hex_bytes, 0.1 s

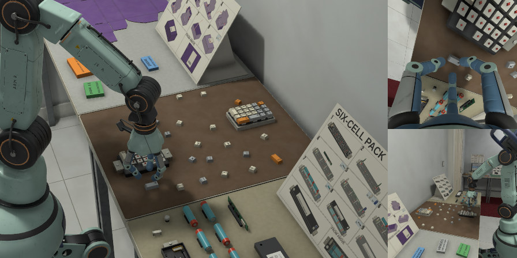R -117 1146 1311, 0 100 0, 94 0 35, 33, tips 0 -24 146, 21 12 147, -21 12 147. Base. Camera 1199, 0 61 80, 100 -1 0

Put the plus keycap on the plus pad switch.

800800800800800800C62800800800800800800800800800800800800
